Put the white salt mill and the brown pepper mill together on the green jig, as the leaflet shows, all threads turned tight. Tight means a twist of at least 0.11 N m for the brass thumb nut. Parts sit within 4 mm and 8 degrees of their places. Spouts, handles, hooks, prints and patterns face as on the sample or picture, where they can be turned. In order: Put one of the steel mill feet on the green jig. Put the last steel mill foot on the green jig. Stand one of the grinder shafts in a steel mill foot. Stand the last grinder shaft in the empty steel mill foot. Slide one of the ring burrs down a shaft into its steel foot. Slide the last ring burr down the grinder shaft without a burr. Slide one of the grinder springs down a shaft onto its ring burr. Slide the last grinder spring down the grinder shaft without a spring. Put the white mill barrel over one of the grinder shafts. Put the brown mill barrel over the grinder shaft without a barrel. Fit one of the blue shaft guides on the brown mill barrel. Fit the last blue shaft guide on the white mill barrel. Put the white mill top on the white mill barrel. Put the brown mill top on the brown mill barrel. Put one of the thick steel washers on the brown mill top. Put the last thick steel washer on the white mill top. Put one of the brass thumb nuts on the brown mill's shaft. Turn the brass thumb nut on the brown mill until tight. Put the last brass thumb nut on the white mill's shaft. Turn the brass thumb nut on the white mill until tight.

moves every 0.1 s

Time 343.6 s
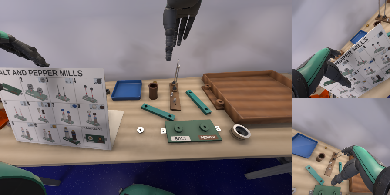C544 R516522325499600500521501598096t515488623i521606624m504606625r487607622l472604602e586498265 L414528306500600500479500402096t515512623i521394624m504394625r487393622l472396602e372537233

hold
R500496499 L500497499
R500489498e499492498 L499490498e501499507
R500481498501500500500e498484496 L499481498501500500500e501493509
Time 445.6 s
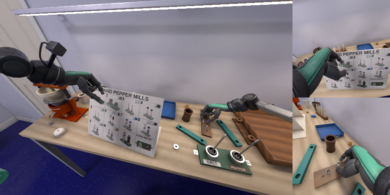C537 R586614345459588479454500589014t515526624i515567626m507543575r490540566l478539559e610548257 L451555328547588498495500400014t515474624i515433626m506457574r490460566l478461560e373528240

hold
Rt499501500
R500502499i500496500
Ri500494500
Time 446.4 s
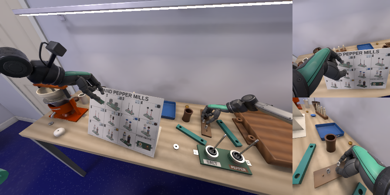C537 R587614345459588479454500589010t516526624i516558626m507543575r490540566l478539559e610548257 L452555328547588498495500400014t515474624i515433626m506457574r490460566l478461560e373527240

Ri501494500
Ri500494500
Rt499503500i500497499m500500499
Rt500509498i501494497m500500498r500500499l501500499
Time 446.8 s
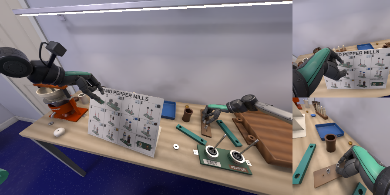C537 R587614345459588479454500589007t516526625i517552625m507543574r490540566l478539559e610548257 L452555328547588498495500400014t515474624i515433626m506457574r490460566l478461560e373527240

Rt501514496i502490495m500500497r500500497l501500497
Rt501517496i502489495m500500497
Rm500500497r500500497
Rt500515496i502490496m500500497r500500497l501500498
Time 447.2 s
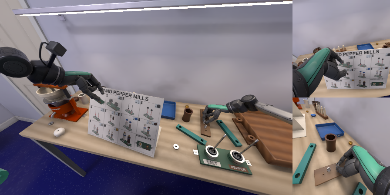C537 R587615345459588478454500589002t516530624i517549624m507544570r490540562l479539556e610548257 L451555328547588498495500400014t515474624i515433626m506457574r490460566l478461560e373528240

Rm500500497l501501498
Rt500514496m500500497r500500497l500500498
Rm500500497l500500498
R500499500m500500497r500501497l500500498
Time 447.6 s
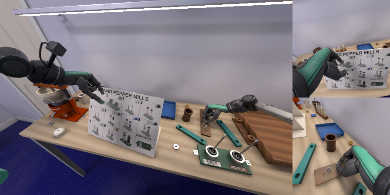C537 R586615345459588478454500589001t516530624i518549624m507544567r490540559l479540554e610548257 L451555328547588498495500400014t515474624i515433626m506457574r490460566l478461560e373528240

R500489499501501500500
R502477495501502500500t501515496i502488495m500500497r500501498l500501498
R507470480500506500500t502509498i501491497m500501498r500501498
R511469465500510500500t502504499i498495498l500501499e531476451
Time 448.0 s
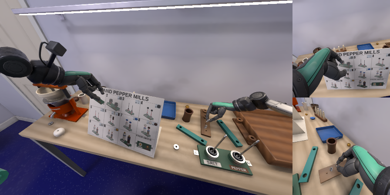C537 R588605339458589481460500591000t514532624i521549625m507544563r490541557l478541551e616544249 L452555328547588498495500400014t515474624i515433626m506457574r490460566l478461560e373527239

R512469456500512501500t504504499i496493497r499502499e530476440
R512468454500513501500t504507498i499492496l500501500e523481439
R511470454499513501500t503510497i501491496
R512468456500512501500t501512497i501490496
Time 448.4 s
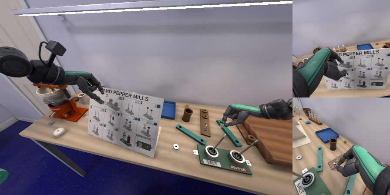C537 R593592321454589490478499598000t518534623i518545623m507544563r490543556l478542551e626535223 L451555328547588498495500400014t515474624i515433626m506457574r490460566l478461560e373528240

R512470455500512501500t499511497i501492497
R512469455499512501500t499512496i502491496m500501499
R512470456499512500500t498499501i499505502m500499511r500498510l501497508
R508481472499507500500t499502501
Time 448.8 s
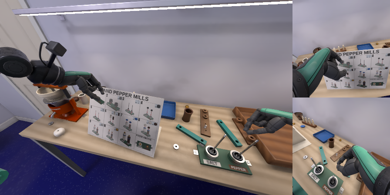C537 R598581304453588498494499600000t516535623i520546624m507544565r490542558l478541553e626535197 L451555328547588498495500400014t515474624i515433626m506457574r490460566l478461560e373527240

R503493490
Rt499504500
R501501502499500500500t500505500
hold
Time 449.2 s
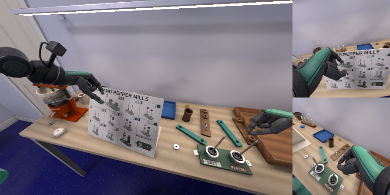C537 R599579302453588498496500600000t515538624i517551625m507543574r490541566l479539559e625536194 L451555328547588498495500400014t515474624i515433626m506457574r490460566l478461560e373527239

Rt500505500
Rt500503499i500497499
Rt500506498i501493498m500500498r500500498l500501498
Rt500504498i501494498m500500497r500500497
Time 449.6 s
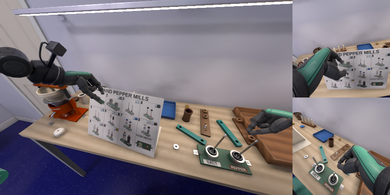C537 R599579302453588498496500600000t515540624i517551626m507544574r490541566l479539559e625536194 L451555328547588498495500400014t515474624i515433626m506457574r490460566l478461560e373527240

Rr500500498l501500498
Rt500502499i500498499
Rt501497500i499508501m500500501r500500501l501500501
Rt501491500i498519502m500500503r500500502l500500502
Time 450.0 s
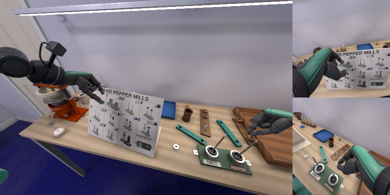C537 R599579302453588498496500600000t515536625i517551625m507543572r490541564l479539558e625536194 L451555328547588498495500400014t515474624i515433626m506457574r490460566l478461560e373527240

Rt500490500i498519501
Ri499511499
Rl500500501
Rt500499500
hold
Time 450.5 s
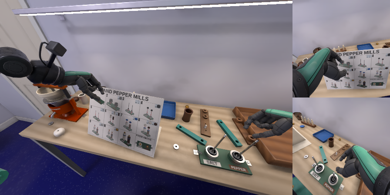C537 R599579302453588498496500600013t515527625i515566626m507544574r490541565l478539560e625536194 L451555328547588498495500400014t515474624i515433626m506457574r490460566l478461560e373527240

hold
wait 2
R493497500499502495500t500499500i500502500
R486494500498503490500
R481491499498505486500
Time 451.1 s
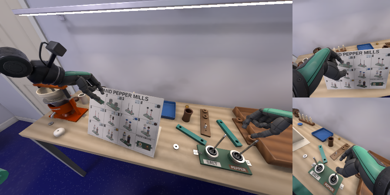C537 R596578302459591498499502600014t515527625i515567625m507544574r490541566l478539560e625535194 L451555328547589498495500400014t515474624i515433626m506457574r490460566l478461560e373527240

R478490499497506484500
R476490500497506482500
R476490501497506482500
R476490501497506482500
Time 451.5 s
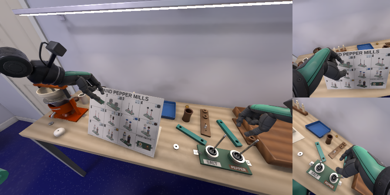C537 R587575301483599496508505600015t515526625i515567626m507544574r490541566l478539560e626534200 L452555328547588498495500400014t515474624i515433626m506457574r490460566l478461560e373527240

R476491500497506482500
R476491500497506482500
R476492501496506483500
R475494501497506483500
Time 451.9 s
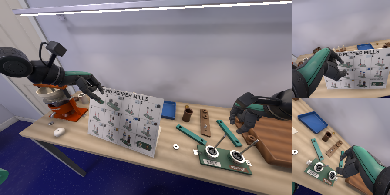C537 R578571301509599492519506598015t515526625i515567626m507544574r490541566l478539560e627531218 L452555328547589498495500400014t515474624i515433626m506457574r490460566l478461560e373527240

R475497500497506482500e489485556
R476502500496506482500e482483558
R477508500496506482500
R478522500497505484500
